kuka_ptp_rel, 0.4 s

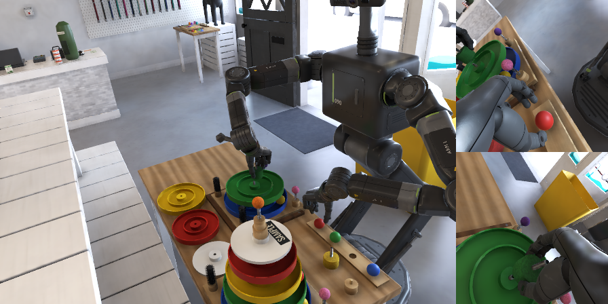R joints 91 18 -107 87 109 -104 -147, 386 -113 146, 0 0 -100, -81 -59 0, 35, tips 15 20 124, 23 71 126, 6 70 125, -10 43 56, -22 42 51. L joints 35 56 -62 123 75 -56 -38, 282 129 62, 0 0 -100, 2 100 0, 47, tips 15 -16 124, 24 -78 125, 6 -78 125, -10 -40 66, -21 -39 59. Torso joints 289. Base. Camera 890 880 845, -33 -81 -48, -90 42 -10

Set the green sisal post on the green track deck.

R: PTP_REL {A1 -0.04, A2 -0.34, A3 -0.29, A4 0.47, A5 -0.76, A6 0.38, A7 -0.50}
R: GRIP(21.0)
L: PTP_REL {A1 -0.02, A2 0.05, A3 0.01, A4 -0.01, A5 0.05, A6 0.04, A7 -0.07}
L: GRIP(47.0)
